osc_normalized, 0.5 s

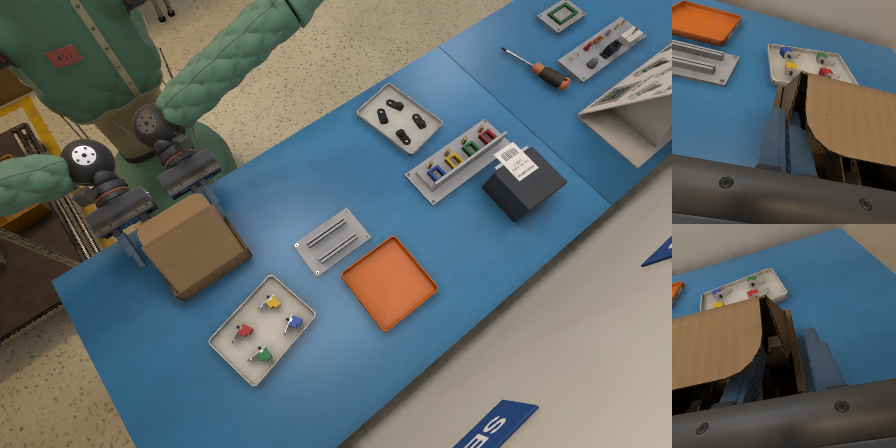R 736 -109 983, 93 -2 -35, -3 -100 -2, 37. L 739 36 982, 93 0 -36, 0 -100 0, 1. Base. Camera 1102 27 1692, -27 24 -93, 61 79 3

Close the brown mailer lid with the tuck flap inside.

[-0.151, -0.013, 0.008, 0.003, 0.002, 0.006, 0.19, 0.000, 0.000, 0.000, 0.000, 0.000, 0.000, 0.99, 0.000, 0.000, 0.000]
